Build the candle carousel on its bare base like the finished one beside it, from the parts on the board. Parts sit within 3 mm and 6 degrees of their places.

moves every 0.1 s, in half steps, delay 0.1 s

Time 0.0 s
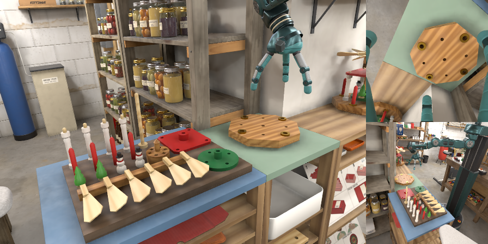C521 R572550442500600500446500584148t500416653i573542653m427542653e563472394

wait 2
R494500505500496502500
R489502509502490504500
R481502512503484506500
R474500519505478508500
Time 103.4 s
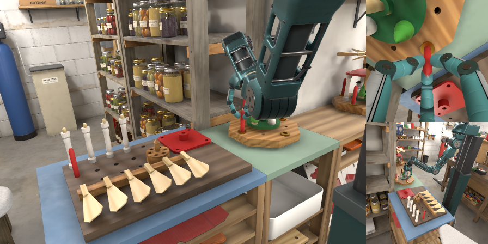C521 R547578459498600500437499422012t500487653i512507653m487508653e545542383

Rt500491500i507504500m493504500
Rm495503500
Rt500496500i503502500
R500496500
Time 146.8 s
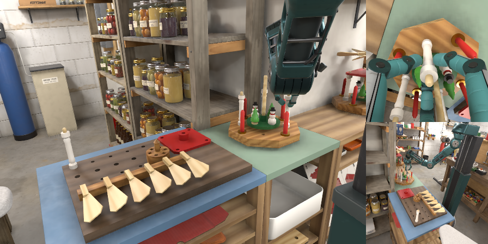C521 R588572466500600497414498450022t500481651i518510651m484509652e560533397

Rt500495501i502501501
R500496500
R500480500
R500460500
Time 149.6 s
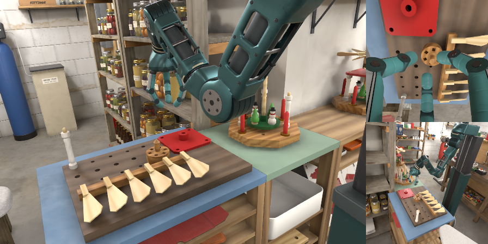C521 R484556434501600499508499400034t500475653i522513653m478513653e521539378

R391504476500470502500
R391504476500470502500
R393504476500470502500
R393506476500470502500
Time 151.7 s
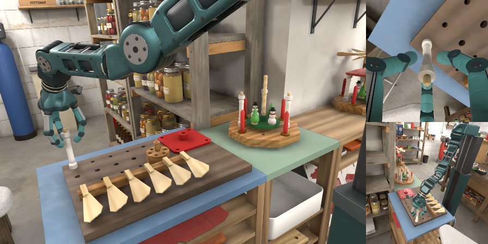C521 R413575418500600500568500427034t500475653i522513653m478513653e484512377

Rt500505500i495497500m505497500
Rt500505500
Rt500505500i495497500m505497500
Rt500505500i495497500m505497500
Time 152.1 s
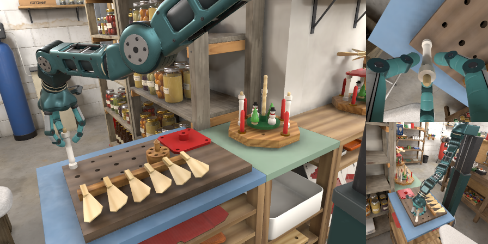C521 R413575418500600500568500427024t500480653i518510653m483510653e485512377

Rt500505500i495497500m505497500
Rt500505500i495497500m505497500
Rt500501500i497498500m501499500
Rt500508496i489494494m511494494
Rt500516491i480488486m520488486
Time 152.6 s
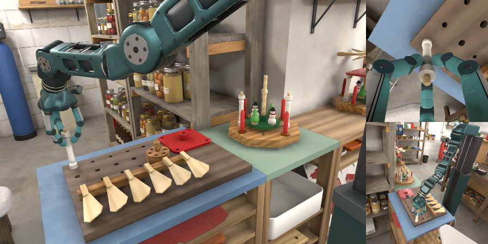C521 R413575418500600500568500427016t500484653i514508654m486508654e485512377

R500498500t500522487i473485480m527484480
R500482500t500520488m526485481
R502466500i475486482
R517464504500504500500
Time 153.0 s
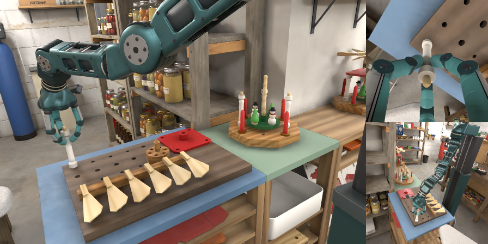C521 R413573418500600500568500427012t500486652i512507652m488507652e485512377

R537470510500512500500t500519489
R565478519500520500500
R585484525500526500500
R600488527500530500500
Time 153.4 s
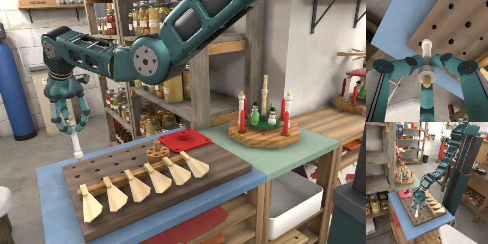C521 R420567421500600500562501422012t500486652i512507652m488507652e490519377

R602488529500532500500
R604488529500532498500
R604486529500532498500
R602488529500532498500
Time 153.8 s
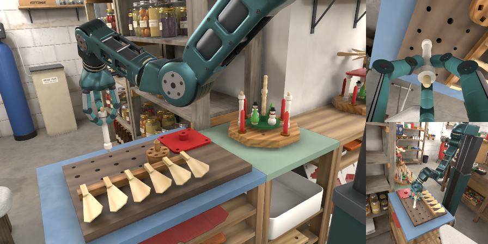C521 R442564427499600501543501410012t500486652i512507652m488507652e502530377

R602488531500532498500
R604490529500532498500
R604492527500532498500
R603494525500532498500
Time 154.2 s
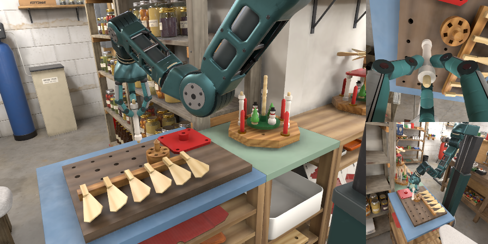C521 R464561433499600501520501402012t500486652i512507652m488507652e512536378

R605496524500532498500
R605498522500530498500
R605500520500530498500
R605502518500532498500
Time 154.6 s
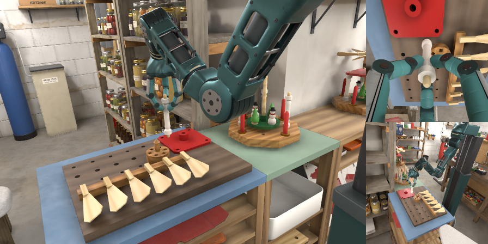C521 R487560438500600501496501400012t500486652i512507652m488507652e522540378

R605502518500532500500
R605502518500530500500
R605502520500530498500
R605502518498532498500
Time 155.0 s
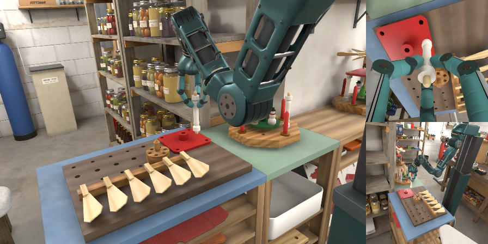C521 R510561442499600501473501404012t500486652i512507652m488507652e531542379

R605502518500532498500
R605502518500532498500
R605502520500532498500
R605502520500532500500
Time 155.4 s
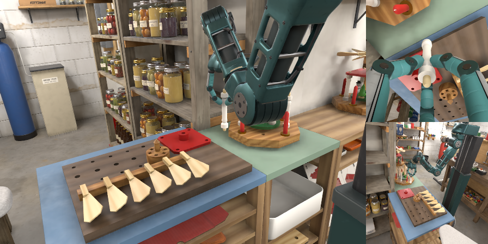C521 R533561446500600500451500413012t500486652i512507652m488507652e539543380

R603502519500530500500
R597504517500528498500
R584508515500524498500
R557514510500518498500
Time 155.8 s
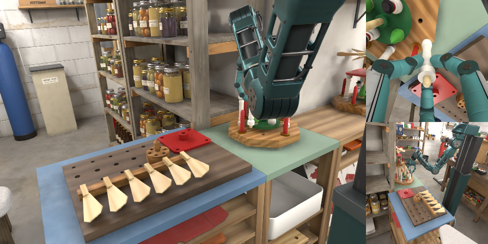C521 R555562451500600500433499426012t500486652i512507652m488507652e547542384

R531516505502510498500
R510512503
hold
R498500500500500500500
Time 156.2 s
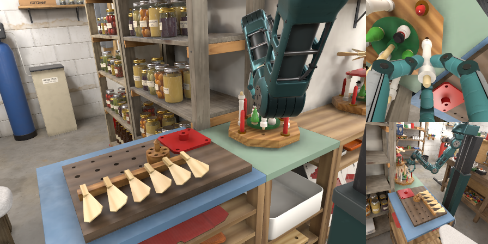C521 R563565452500600500426500432012t500486652i512507652m488507652e550542384

hold
R500502500
R500512498
R500522498498500502500
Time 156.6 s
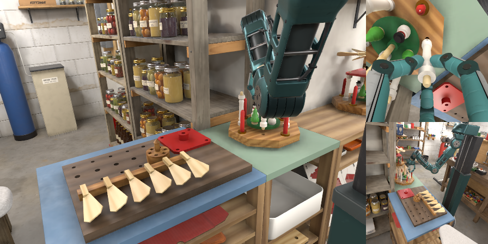C521 R563565452500600500426500432012t500486652i512507652m488507652e550542384

R500526498
R502524500
R500522500
R500518500
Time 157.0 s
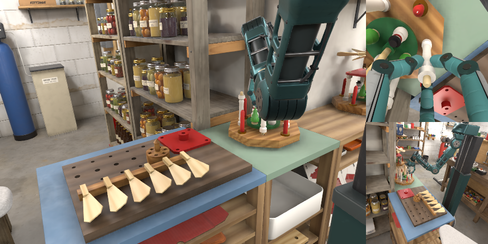C521 R563570452499600499426499432012t500486652i512507652m488507652e550543382

R500510500
R500504500
hold
hold
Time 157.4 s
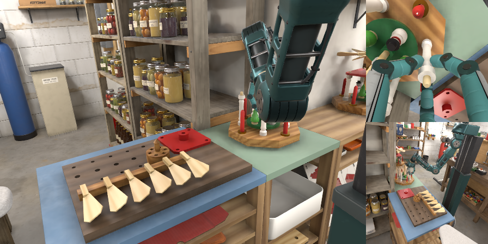C521 R563573452499600499426499432011t500486652i512507652m488507652e550543381

Rt500510495i487492492m513492492
Rt500499500i499500500m501500500
Ri501500500m499500500
Rt500499500i501501500m499501500
Rt500499500i501501500m499501500
Rt500498500i502501500m498501500
Rt500491500i508505500m492505500
Rm493504500
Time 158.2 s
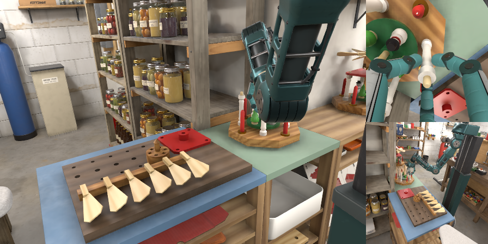C521 R563573452499600499426499432018t500482652i515509653m485509652e550543381

Rt500494500
hold
R500490500
R500470500
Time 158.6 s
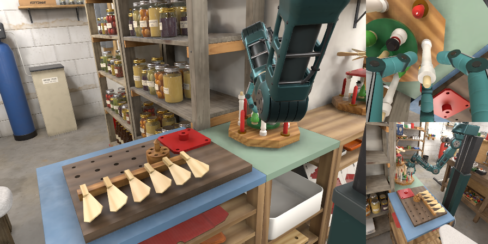C521 R563573452499600499426499432034t500475652i522513653m479512653e550543381

R500452500
R500442500
R494448501
R484460504
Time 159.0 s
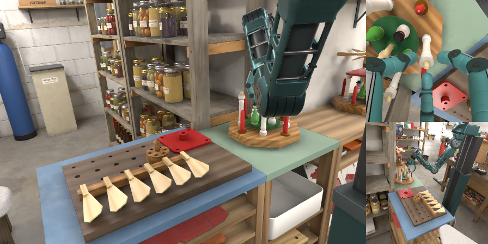C521 R563562452499600500426499432034t500475652i522513653m478512653e550542385

R460480506500496500500
R432500508500494500500
R412516506500492500500
R400524503500492500500
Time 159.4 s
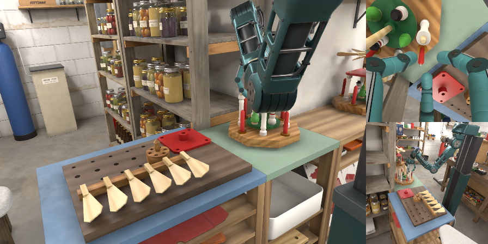C521 R553559453499600500428499430034t500475652i522513653m478512653e546540388

R396528502500492500500
R395528500500492500500
R398528502500494500500
R396530502500492500500
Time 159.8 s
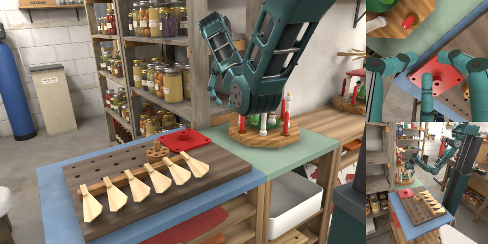C521 R530565453500600500433500426034t500475652i522513653m478512653e537540386

R395530500500492500500
R395530500500492502500
R401530501502494502500
R414528502502494502500
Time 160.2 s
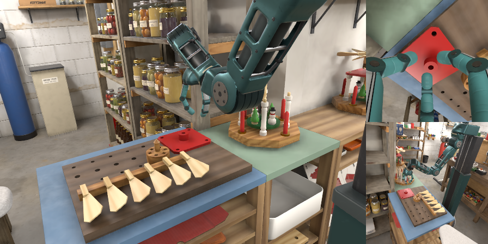C521 R508572453500600499437500422034t500475652i522513653m478512653e528538386

R436528501500494502500
R464528500
R486524500
hold
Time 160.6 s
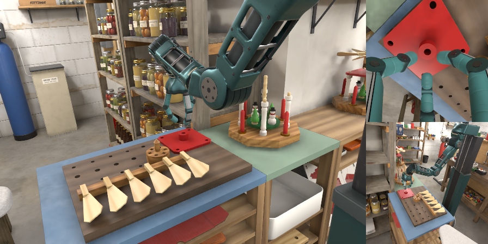C521 R496578453500600500439500421034t500475652i522513653m478512653e522535387

R502502500500500500500
hold
hold
R500518498t500494501i505503500m495503500
R500536498t500489501i509505500m491505500
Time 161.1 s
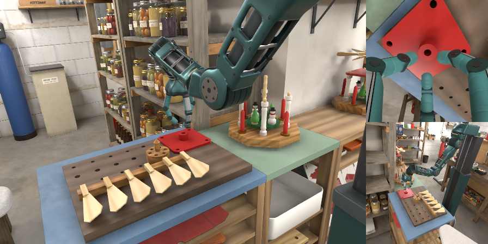C521 R496579454500600500439500421034t500475652i522513653m478512653e522535387

R500546498t500490500m491505500
R500546500
R500542500
R500532500
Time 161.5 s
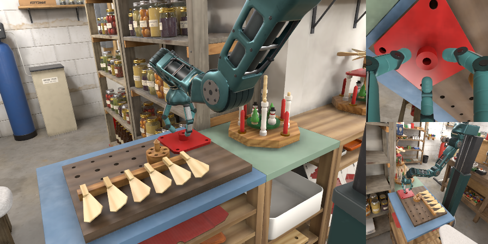C521 R496588453500600500439500421053t500465652i530518653m470517653e522536385

R500518500
hold
hold
hold
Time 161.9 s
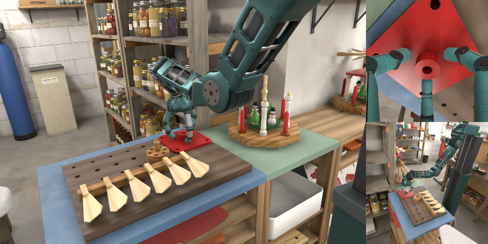C521 R496592453500600500439500421055t500464652i531518653m469518653e522537385

Rt500504500i495497500m505497500
hold
Rt500504500
Rt500504500i495497500m505497500
Rt500504500i495497500m505497500
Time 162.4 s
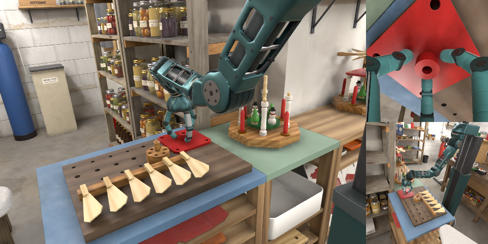C521 R496592453500600500439500421045t500468652i527515653m474515653e523537385

Rt500504500i495497500
Rt500504500i495497500m505497500
Rt500504500i495497500m505497500
Rt500504501i498499500m502499500
